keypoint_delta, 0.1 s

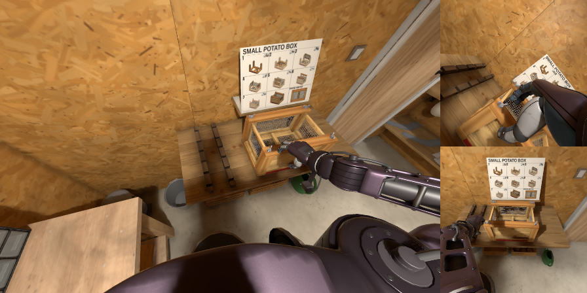R 235 450 272, -1 96 29, -43 -27 87, 50, tips 13 8 104, 20 70 105, 5 71 105, -8 34 55, -18 33 50. Base. Head -11 54. Camera 755, 0 81 58, 100 0 0

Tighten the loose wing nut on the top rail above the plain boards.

done
